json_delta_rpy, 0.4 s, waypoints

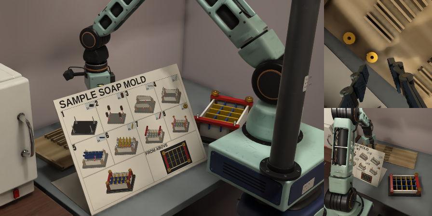R 537 144 76, -1 -1 -100, 89 -46 0, 42. Base. Camera -543 996 796, 62 -65 -43, -71 -70 3

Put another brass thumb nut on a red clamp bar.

{"arm": {"position": {"x": -3.9, "y": 16.0, "z": -19.5}, "rotation": {"roll": 0.6, "pitch": -0.2, "yaw": 8.7}}, "base": {"forward": 0.1, "left": -0.1, "turn_left": 0.0}}
